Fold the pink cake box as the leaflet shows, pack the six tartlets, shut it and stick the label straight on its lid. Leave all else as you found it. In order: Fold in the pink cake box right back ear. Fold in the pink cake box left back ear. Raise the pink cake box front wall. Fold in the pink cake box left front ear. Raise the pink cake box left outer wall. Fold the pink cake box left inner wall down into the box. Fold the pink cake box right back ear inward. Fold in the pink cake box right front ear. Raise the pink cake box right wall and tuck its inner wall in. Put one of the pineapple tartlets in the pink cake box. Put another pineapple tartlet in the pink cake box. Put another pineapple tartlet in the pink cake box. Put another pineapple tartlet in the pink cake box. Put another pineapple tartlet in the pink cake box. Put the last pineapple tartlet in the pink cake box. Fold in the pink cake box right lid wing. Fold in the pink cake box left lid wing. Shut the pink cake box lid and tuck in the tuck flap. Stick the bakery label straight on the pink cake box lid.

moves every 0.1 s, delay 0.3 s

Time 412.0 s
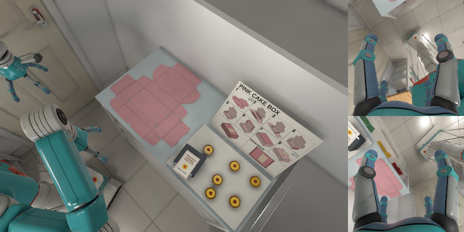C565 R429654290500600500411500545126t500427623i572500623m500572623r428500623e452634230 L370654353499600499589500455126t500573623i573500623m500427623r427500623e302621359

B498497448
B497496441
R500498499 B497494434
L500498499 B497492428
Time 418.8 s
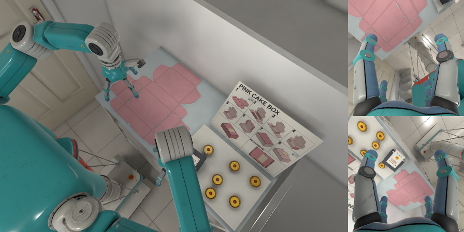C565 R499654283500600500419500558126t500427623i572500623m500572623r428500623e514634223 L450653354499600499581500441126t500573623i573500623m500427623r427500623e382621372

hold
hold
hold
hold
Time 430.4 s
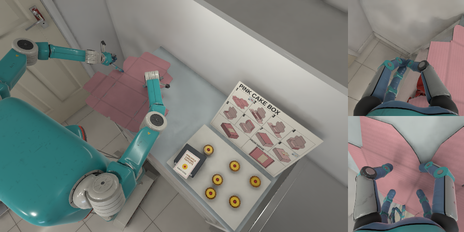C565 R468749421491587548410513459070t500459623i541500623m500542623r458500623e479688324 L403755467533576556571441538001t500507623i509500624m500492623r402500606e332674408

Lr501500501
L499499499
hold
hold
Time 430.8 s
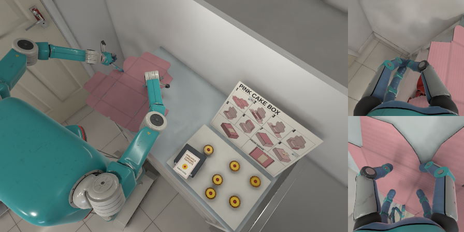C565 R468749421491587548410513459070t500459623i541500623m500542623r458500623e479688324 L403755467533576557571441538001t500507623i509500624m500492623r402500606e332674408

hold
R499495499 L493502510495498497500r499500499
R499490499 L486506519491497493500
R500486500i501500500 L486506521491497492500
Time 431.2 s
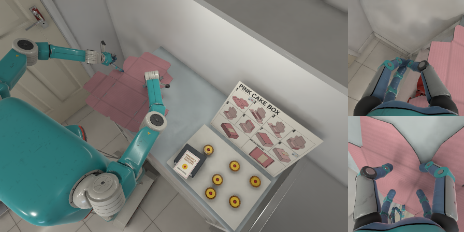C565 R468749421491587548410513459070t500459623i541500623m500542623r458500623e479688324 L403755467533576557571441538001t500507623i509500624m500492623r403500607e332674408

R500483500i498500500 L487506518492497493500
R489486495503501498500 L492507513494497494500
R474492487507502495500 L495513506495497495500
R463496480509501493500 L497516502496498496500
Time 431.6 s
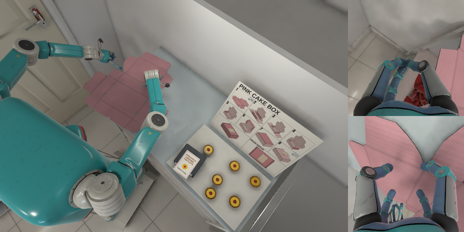C565 R468745421491587548410513459070t500459623i544500623m500542623r458500623e481686324 L398758474538579549564440548001t500507623i509500624m500492623r402500606e334674408

R456497476510501492500i499500500 L499519500496498496500
R450497474512502491500 L501521499495497496500
R447497473513503490500 L507517495496498497500
R447496472513503490500 L514511491498499498500
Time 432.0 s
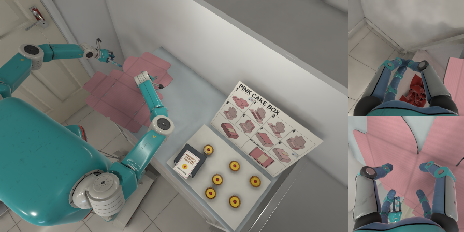C565 R456743414499583556411525462070t500459623i542500623m500542623r458500623e487691318 L396765477542580544557439555001t500507623i509500624m500492623r402500606e336684405

R448496472512502491500 L520505489
R448497473512502491500 L522501488
R450498474512502491500 L515498492
R454500475511502491500
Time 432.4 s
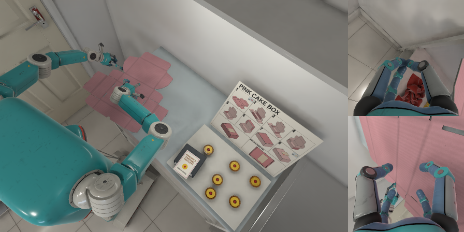C565 R434742402512570570415544472070t500459623i542500623m500542623r458500623e480700317 L400772474544580540553440560001t500507623i509500624m500492623r402500606e343691401

R469506483507502494500
R484513491504501497500
R495514497
R498512499
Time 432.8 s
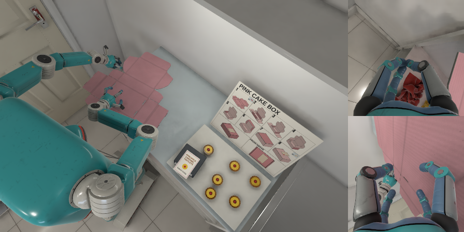C565 R414743391522555580420558483070t500459623i542500623m500542623r458500623e465706317 L406773471544580541553440560001t500507623i509500624m500492623r402500606e345690401

R499507499
hold
R500500499
hold
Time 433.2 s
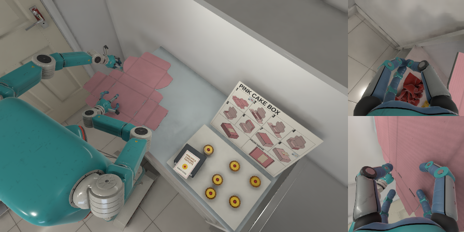C565 R412749390524553582421560485069t500459623i541500623m500542623r458500623e463709316 L406773471544580541553440560001t500507623i509500624m500492623r402500606e345690401

hold
Ri502500500
hold
hold
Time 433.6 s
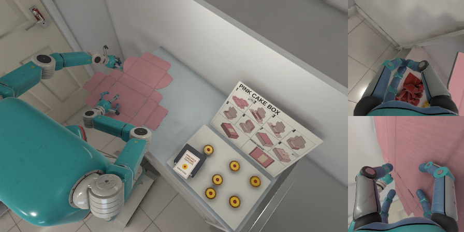C565 R412749390524553582421560485069t500459623i541500623m500541623r458500623e463709316 L406773471544580541553440560001t500507623i509500624m500492623r402500606e345690401

hold
R500502499m500502500 L502485500
R500504499i503500500 L504474499500502500500
L505470498500503500500
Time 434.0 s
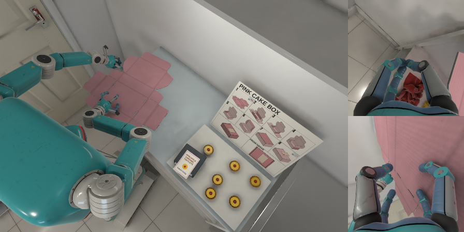C565 R412749390524553582421560485069t500459623i541500623m500541623r458500623e463709316 L406773471544580541553440560001t500507623i509500624m500492623r402500606e345690401

Rm500503500 L506471495499503499500
R501504500i505500501m500504500 L505470493499504499500
Ri507500502m500505500 L502472490500505500500
L499472488500505500500
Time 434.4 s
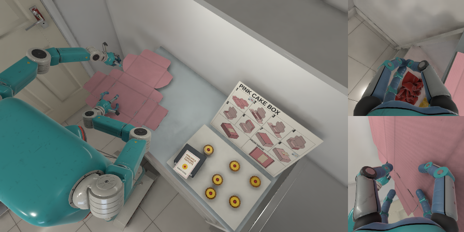C565 R411749390524552582421560485067t500459623i539500622m500540623r458500623e463709316 L407763471545580540555440558001t500507623i509500624m500492623r403500608e340680406

Ri509500502m500505500 L497474486499505500500
Ri511500502m500506500 L495479482499505500500
Rm500506501 L493486478499506500500r495500496
Ri513500503 L492491475499506499500
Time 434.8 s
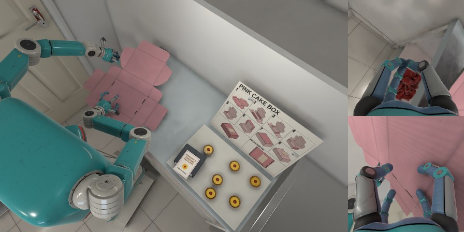C565 R412749390525553581422561485068t500459623i537500622m500540623r458500623e463709316 L408751467548580537559440554001t500507623i509500624m500492623r405500609e333669409

Ri515500503m500506501 L491497472499506500500r491500492
Ri516500502 L492504468499508500500r488500490
Ri515500502m500507501 L493508466499508500500r487500491
Ri514500501 L491508469r487500490
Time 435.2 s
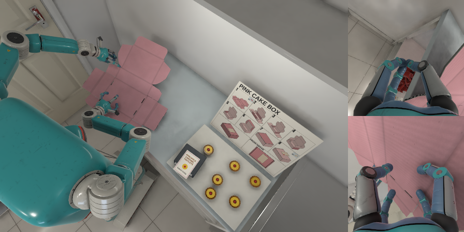C565 R411749389524553581422560484068t500459623i537500622m500540622r458500623e463709316 L405745459551579534562439550001t500507623i509500624m500492623r416500618e325663409

L487513469
Ri514500500 L486514476500502501500r489500491
Rm500507501 L487515480r494500495
Ri514500500 L491512487
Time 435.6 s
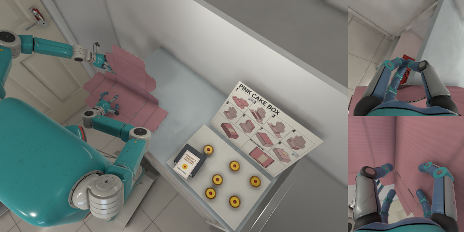C565 R411749390524553581422560484069t500459623i540500624m500541623r458500623e462709316 L401748446553579529565439546001t500507623i509500624m500492623r409500613e316664408

Ri514500500m500506501 Lr496500496
L498502499
hold
Lr498500498
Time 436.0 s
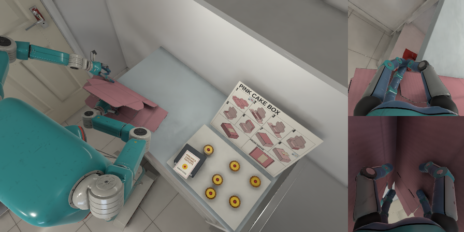C565 R411749390524553581421560484069t500459623i541500624m500541623r458500623e463709316 L397752440554579529565440546001t500507623i509500624m500492623r406500611e312668407

Lr499500499
hold
Ri514500500 Lr499500498
L498502500r498500498
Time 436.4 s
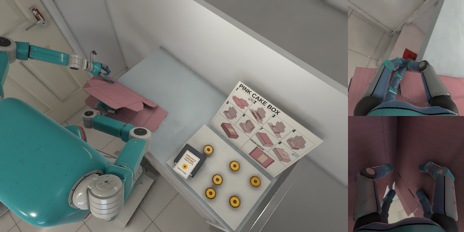C565 R411749390524553581421560484069t500459623i541500623m500541623r458500623e463709316 L397752439554579529565439546001t500507623i509500624m500492623r406500610e312668406

L499501502r497500497
L503496510r495500496
L508490520r495500496
R503505501500500500500i515500500 L511491527501499501500r496500497e523487506
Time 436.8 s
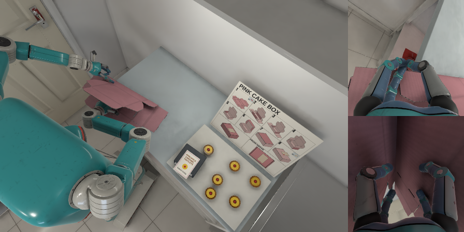C565 R411749390524553581421560484069t500459623i541500623m500541623r458500623e463709316 L397752439554579528565440546001t500507623i509500624m500492623r407500610e312668407

L510495528501497500500r496500497
Ri515500499m500507501 L504499529500496500500r497500497
L496502529499495501500r501500500
L480502529499493502500r500500499
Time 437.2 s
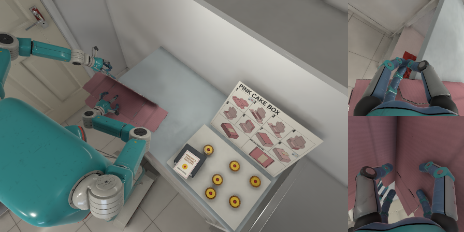C565 R411749390524553581422560484069t500459623i541500623m500541623r458500623e463708316 L401749448553580529565440546001t500507623i509500624m500492623r401500606e320664409

L463502528498492503500r498500498
Rm500507500 L455502529497492504500r496500496
L458502526497493504500
L475501515r499500499
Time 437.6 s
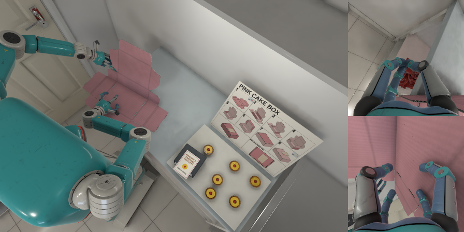C565 R411749390523553582421560484069t500459623i542500623m500541623r458500623e463709316 L395751460548581533562442553001t500507623i509500624m500492623r403500607e321664409

L492499505
hold
hold
Ri515500501
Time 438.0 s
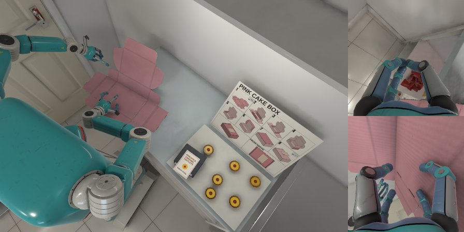C565 R411749390524553582422560484069t500459623i542500623m500541623r458500623e463709316 L381752469543584533560447560001t500507623i509500624m500492623r399500604e316666408

hold
L501500501
hold
Rm500508501
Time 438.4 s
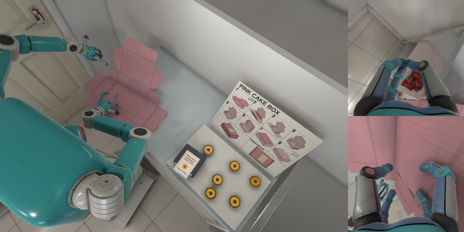C565 R411749390524553582421560484069t500459623i542500623m500541623r458500623e463709316 L381751469542584533560447559001t500507623i509500624m500492623r399500604e316666408

hold
hold
Rm500508500 L509505493499500502500
L517512485497501503500
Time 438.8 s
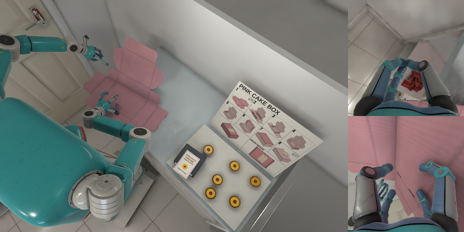C565 R411749390524553582422560484069t500459623i542500623m500541623r458500623e462709316 L381752469542584533560446559001t500507623i509500624m500492623r399500604e316667408

R503505501 L521515482496502504500
L517513483496502504500
L504503482496498504500
L491493480495494505500
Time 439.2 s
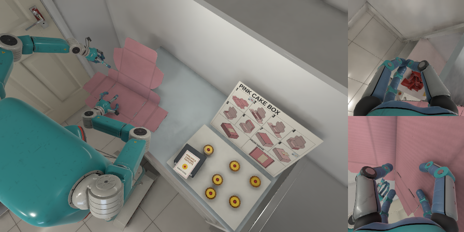C565 R411749390524553582421560484069t500459623i542500623m500541623r458500623e462709316 L386756465540586530562450560001t500507623i509500624m500492623r400500604e322668408

L485488478495492506500
L487488476494490506500
L489488475493489506500e498478501
L492488473492488507500e500481501
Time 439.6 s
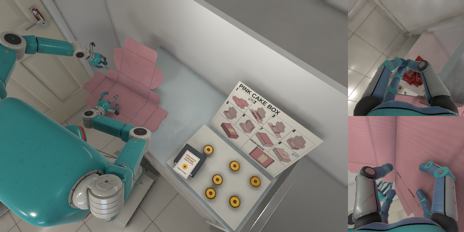C565 R411749390524553581422560484069t500459623i542500623m500541623r458500623e462709316 L386756456533591526562459566001t500507623i509500624m500492623r400500605e322661409

Rm500509500 L497489471492487507500r499500499e503486500
L502489471492487507500e506488500
Re501500500 L506491472492487507500e513491501
L510493473491486507500
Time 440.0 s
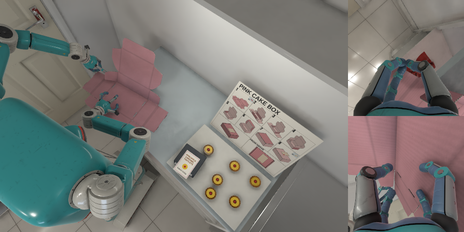C565 R411749390524553581422560484069t500459623i542500623m500541623r458500623e462708316 L382752445519596522553471580001t500507623i509500624m500492623r402500607e321653409

L514495474491485507500
L517498476491485507500
L521501481492486506500
L523503487493488505500
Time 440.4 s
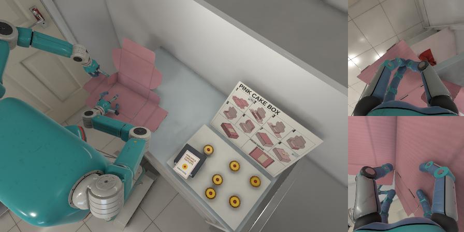C565 R411749390524553581422560484070t500459623i542500623m500542623r458500623e462708316 L385748432505599512536487592001t500507623i509500624m500492623r402500607e329650410

L515502493496493503500
hold
L500499500r499500499
L498499502501501500500
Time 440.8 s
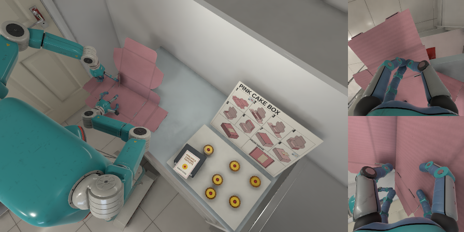C565 R411749390524553581421560484070t500459623i542500623m500542623r458500623e462708316 L393749424496600501518499598001t500507623i509500624m500492623r401500606e339654410

L489497507503507498500
L479495514506513495500
L476496520508515493500
L479498522509515493500
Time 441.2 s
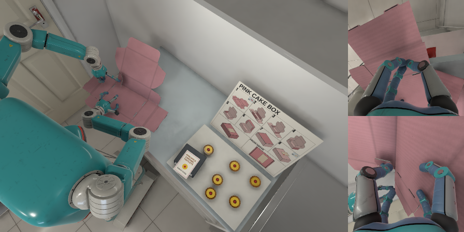C565 R411749390524553581421560484070t500459623i542500623m500542623r458500623e462708316 L393749425496600502519498598001t500507623i509500624m500492623r400500605e336653410

L482500524509515493500
L485501524508514493500
L490500516505509496500
L497499506
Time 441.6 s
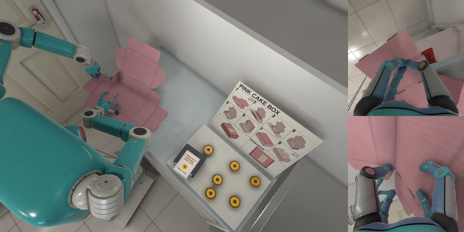C565 R411749390524553581421560484070t500459623i542500623m500542623r458500623e462708316 L383748434507599514540484590001t500507623i509500624m500492623r400500605e323651409

hold
hold
Rm500508501
R503504501 L498499497499499500500
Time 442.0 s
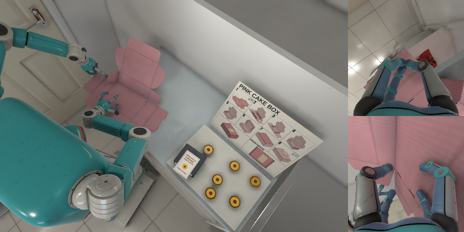C565 R411749390524553581421560484070t500459623i542500623m500542623r458500623e462708316 L380749439514597519548477584001t500507623i509500624m500492623r400500605e320651409

R503499501 L485500481496494500500e487492497
R503493501 L471501463492488500500e475489494
R502488500 L471502453490486499500e472495493
R503485500499501501500i507500499m500498499 L478503449489486499500e478499494
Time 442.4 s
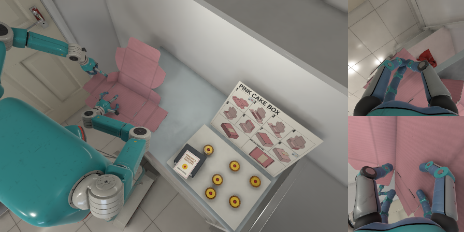C565 R411749390524553581421560484070t500459623i542500623m500542623r458500623e463708316 L379749438514597518547478586001t500507623i509500624m500492623r400500605e317650408

R514490504491502504500i494500500m500494499 L488505447487486499500e486503496
R527496507482504506500i488500500m500493500 L496507444486486498500e492507498
R532498508478505508500i488500500m500495500 L501508444486486498500e497508500
R532498508478505509500 L502507443485486498500
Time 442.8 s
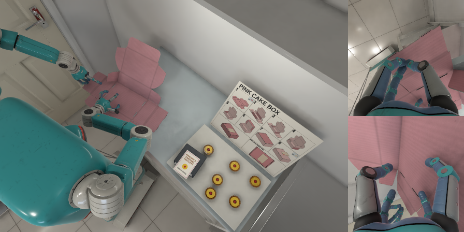C565 R413745390524556580421558483075t500459623i555500624m500548624r458500623e466706317 L368751417513599506527491596001t500507623i509500624m500492623r400500605e308649406

R532499508478504509500 L502508442485486498500
R532500508478504508500 L504509443486486497500
R530503507481504507500 L508510445486487497500
R525505506486503506500 L512512447487488497500e508532500
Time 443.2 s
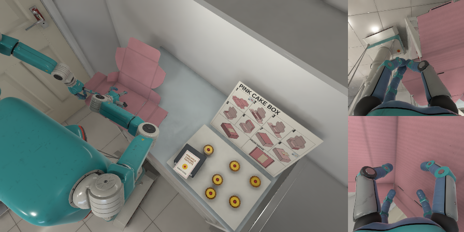C565 R426745394521580556413541473070t500459623i543500624m500542623r458500623e473701319 L369755392517598488506511599001t500507623i509500624m500492623r400500605e306655406

R519510504492502503500 L518515449489490496500e512538499
R514513502497501501500 L523517450490491496500e514546496
R507513500 L524518451490491496500e513550492
R503511499 L522517455491492496500e510548488
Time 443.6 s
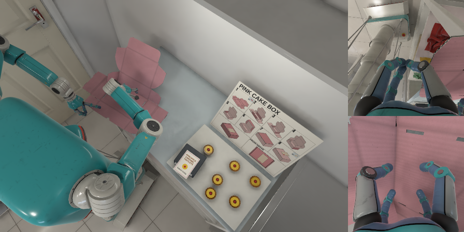C565 R438747397514594533408525469070t500459623i543500624m500542623r458500623e474697321 L374761367525593473488530595001t500507623i509500624m500492623r400500605e309669405

R501507499 L514509472494495497500
hold
hold
Ri499500501 L500499501
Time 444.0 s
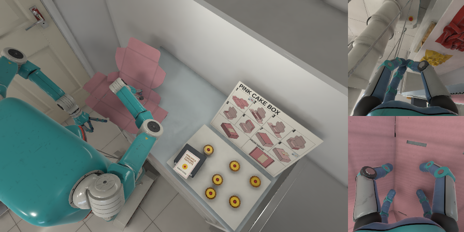C565 R441751397514594531408524469069t500459623i542500623m500541623r458500623e474698320 L384768347534587464479544587001t500507623i509500624m500492623r400500605e314687402

Rm500501501 L500500500
L502506503
L504512506
L505513507500500499500
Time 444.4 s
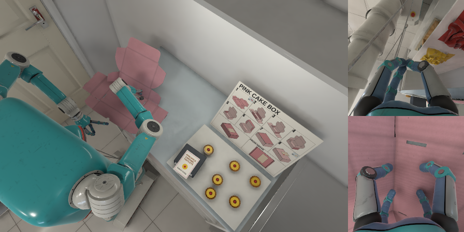C565 R441751397513594531408523469069t500459623i542500623m500541623r458500623e474698320 L385769346535586464479545587001t500507623i509500624m500492623r400500605e313688401

L506511508
L507504510
L508494512e508490506
L504482508500500501500e506483508
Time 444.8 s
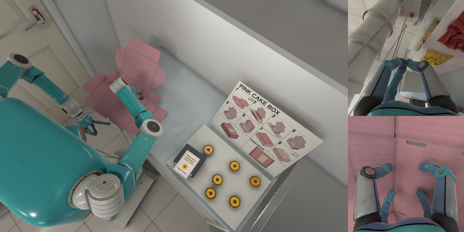C565 R441751397513594531408523469069t500458623i542500623m500541623r458500623e474698320 L386774349536586464479545587001t500507623i509500624m500492623r400500605e316690401

L500474503501501503500e503479509
Rm500502501 L499471504501503505500
L502470508500504505500
Ri499500502 L505471512500504505500r498500498
